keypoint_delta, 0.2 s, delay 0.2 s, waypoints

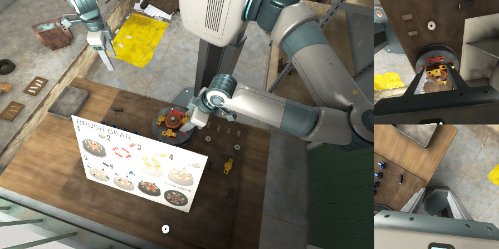R -318 593 592, 0 100 0, -9 0 100, 72. L 17 622 309, -34 93 10, -30 -1 -95, 62. Base. Camera 746, 3 90 43, 100 -3 0

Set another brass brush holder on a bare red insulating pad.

R501500500499499500499500500 L499511500503501510497501491 B500500500
